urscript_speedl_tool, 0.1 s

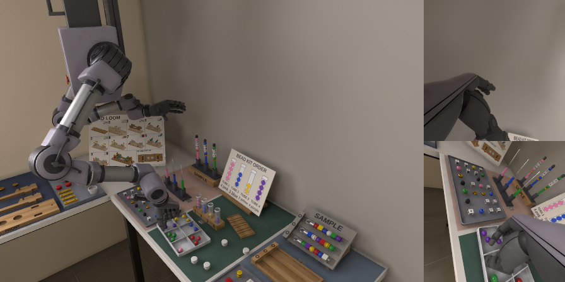R -204 753 915, 0 98 -20, 22 19 96, 10, tips 15 29 125, 22 64 126, 5 43 74, -11 40 66, -27 38 59. L -196 456 1386, 75 22 -62, -65 37 -66, 96, tips 15 12 123, 26 -105 124, 5 -106 125, -16 -106 121, -40 -102 103. Base. Camera 1560, -1 41 91, 100 3 0

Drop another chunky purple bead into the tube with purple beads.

speedl(in_tool([0.010, 0.038, 0.004, -0.29, 0.06, -0.12]), a=5) # right
rq_move(229) # right
set_thumb([0.000, 0.000, 0.000]) # right
set_index([0.000, 0.000, 0.000]) # right
set_middle([0.000, 0.000, 0.000]) # right
set_ring([0.000, 0.000, 0.000]) # right
set_little([0.000, 0.000, 0.000]) # right
speedl(in_tool([0.000, 0.000, 0.000, 0.00, 0.00, 0.00]), a=5) # left
rq_move(0) # left
set_thumb([0.000, 0.000, 0.000]) # left
set_index([0.000, 0.000, 0.000]) # left
set_middle([0.000, 0.000, 0.000]) # left
set_ring([0.000, 0.000, 0.000]) # left
set_little([0.000, 0.000, 0.000]) # left
set_base([0.000, 0.000, 0.00])
